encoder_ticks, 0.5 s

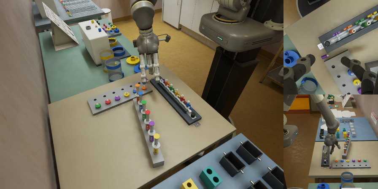R joints -3 28 -5 124 -5 42 -83, 461 -1 117, -14 2 -99, 39 92 -4, 62, tips 0 -50 176, 30 122 159, 0 35 178, -30 124 157. Torso joints 869. Base. Camera 727 634 599, -22 -68 -70, -94 34 -4
2008,2367,1993,3454,1986,2530,1099,62,0,-50,176,30,122,159,0,35,178,-30,124,157,869,0,0,2048

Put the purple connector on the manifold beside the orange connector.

2045,2415,2013,3379,1926,2614,971,34,0,-33,174,30,121,159,0,18,174,-30,121,160,869,0,0,2048
